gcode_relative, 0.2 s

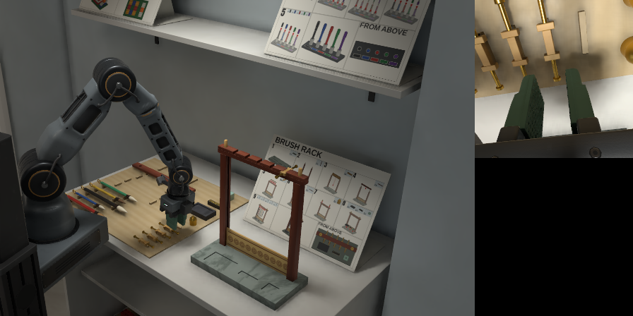R 350 -227 58, 4 13 -99, 96 -29 0, 25. Base. Camera -915 -1003 986, 82 37 -43, 42 -91 2

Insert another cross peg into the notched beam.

G91 G1 X1.5 Y1.4 Z-13.0 A0.2 B0.1 C0.4 S24.9
